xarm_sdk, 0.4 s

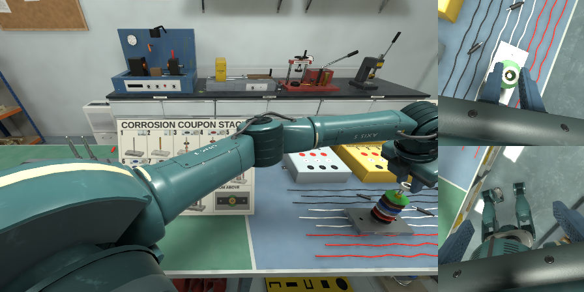R 335 -111 449, 0 0 -100, 0 -100 0, 110. L 654 -63 173, 40 -29 -87, -59 -81 0, 22. Base. Head 44 34. Camera 93 61 501, 60 57 -56, 69 -72 0
right.set_servo_cartesian([334.8, -110.5, 449.4, -180.0, 0.0, 0.0])
right.set_gripper_position(850)
left.set_servo_cartesian([653.7, -63.4, 172.5, -179.7, -29.5, -36.0])
left.set_gripper_position(174)
base.move(0.0, 0.0, 0.0)
head.move(43.9, 34.1)

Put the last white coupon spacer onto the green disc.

right.set_servo_cartesian([335.0, -110.5, 449.4, -180.0, 0.0, 0.0])
left.set_servo_cartesian([653.2, -62.8, 139.6, -179.7, -29.5, -36.0])
left.set_gripper_position(107)
base.move(-0.1, 0.1, 0.0)
